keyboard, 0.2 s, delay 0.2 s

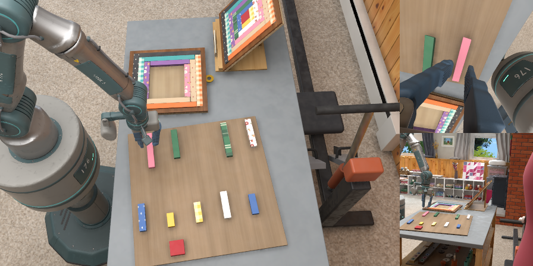R -224 1082 566, -6 100 -1, -99 -6 -14, 28. Base. Camera 1163, -3 88 48, 100 4 0

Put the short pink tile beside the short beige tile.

> d1 f20
